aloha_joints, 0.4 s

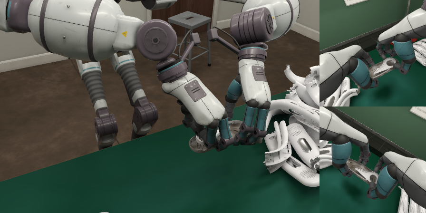R joints -37 143 72 95 79 -52 58, 867 -62 180, -5 15 -99, 99 17 -2, 23, tips 24 28 133, 25 89 135, 8 54 86. L joints 126 38 -86 97 67 -57 62, 869 17 182, 0 -31 -95, -99 14 -5, 47, tips 21 -23 153, 30 -92 155, 6 -89 155. Torso joints 287. Camera 1297 -396 655, -73 37 -58, 45 90 1
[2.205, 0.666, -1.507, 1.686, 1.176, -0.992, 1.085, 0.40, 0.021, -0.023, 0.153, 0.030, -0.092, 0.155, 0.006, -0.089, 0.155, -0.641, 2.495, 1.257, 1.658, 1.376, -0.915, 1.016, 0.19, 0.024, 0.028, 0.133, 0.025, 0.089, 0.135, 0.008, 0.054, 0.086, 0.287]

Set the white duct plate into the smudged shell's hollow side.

[2.206, 0.666, -1.507, 1.686, 1.176, -0.993, 1.085, 0.27, 0.022, -0.027, 0.153, 0.030, -0.088, 0.154, 0.006, -0.088, 0.154, -0.640, 2.498, 1.254, 1.654, 1.379, -0.920, 1.012, 0.17, 0.024, 0.031, 0.132, 0.025, 0.086, 0.135, 0.008, 0.054, 0.086, 0.287]
